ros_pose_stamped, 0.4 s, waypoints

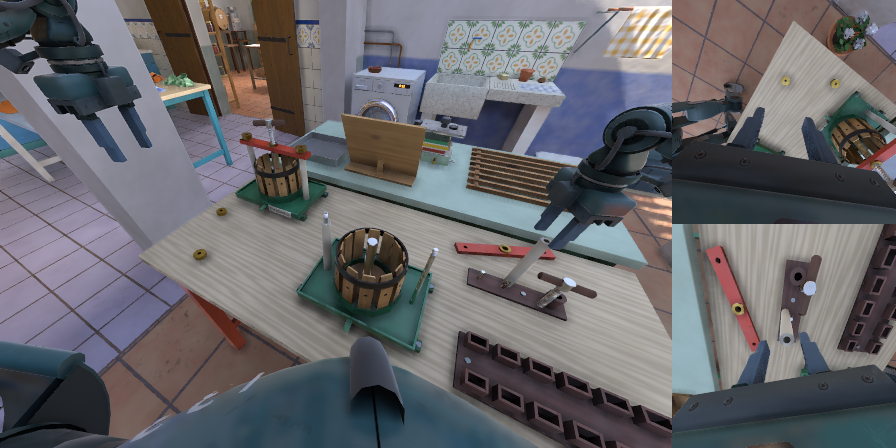R 482 -382 184, -1 -1 -100, -100 0 1, 43. L 467 444 327, -2 1 -100, 100 0 -2, 53. Base. Head 7 43. Camera 111 10 509, 73 9 -68, 12 -99 0
right_pose: {position: {x: 0.4821, y: -0.3823, z: 0.1845}, orientation: {x: 0.709, y: -0.706, z: 0.001, w: 0.005}}
right_gripper: {position: 0.0426}
left_pose: {position: {x: 0.4674, y: 0.4435, z: 0.3271}, orientation: {x: -0.708, y: -0.706, z: 0.004, w: 0.010}}
left_gripper: {position: 0.0531}
base: {forward: 0.0000, left: 0.0000, turn_left: 0.000}
head: {pan: 0.123, tilt: 0.750}

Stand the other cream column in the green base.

right_pose: {position: {x: 0.4776, y: -0.3821, z: 0.1319}, orientation: {x: 0.708, y: -0.706, z: 0.001, w: 0.006}}
left_pose: {position: {x: 0.4677, y: 0.4431, z: 0.3271}, orientation: {x: -0.708, y: -0.706, z: 0.004, w: 0.010}}
base: {forward: 0.0001, left: 0.0002, turn_left: 0.000}
